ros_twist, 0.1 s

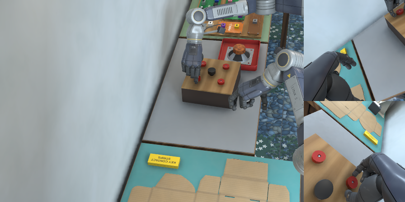R 605 -71 98, 0 0 -100, 5 100 0, 20, tips 15 23 124, 15 72 125, 6 43 74, -10 40 65, -22 40 59. L 401 184 191, 0 0 -100, -100 0 0, 84, tips 15 3 125, 24 -96 125, 7 -96 125, -10 -40 66, -21 -39 59. Base. Camera 424 1342 1288, 19 -71 -67, -98 -17 -10

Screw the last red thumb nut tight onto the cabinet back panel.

right_twist: {linear: {x: 0.000, y: 0.000, z: 0.000}, angular: {x: 0.02, y: 0.04, z: 1.38}}
right_gripper: {position: 0.015}
right_thumb: {thumb_x: 0.001, thumb_y: 0.016, thumb_z: 0.000}
right_index: {index_x: 0.001, index_y: -0.023, index_z: 0.000}
right_middle: {middle_x: 0.000, middle_y: 0.000, middle_z: 0.000}
right_ring: {ring_x: 0.000, ring_y: 0.000, ring_z: 0.000}
right_little: {little_x: 0.000, little_y: 0.000, little_z: 0.000}
left_twist: {linear: {x: 0.000, y: 0.000, z: 0.000}, angular: {x: 0.00, y: 0.00, z: 0.00}}
left_gripper: {position: 0.084}
left_thumb: {thumb_x: 0.000, thumb_y: 0.000, thumb_z: 0.000}
left_index: {index_x: 0.000, index_y: 0.000, index_z: 0.000}
left_middle: {middle_x: 0.000, middle_y: 0.000, middle_z: 0.000}
left_ring: {ring_x: 0.000, ring_y: 0.000, ring_z: 0.000}
left_little: {little_x: 0.000, little_y: 0.000, little_z: 0.000}
cmd_vel: {linear: {x: 0.000, y: 0.000}, angular: {z: 0.00}}
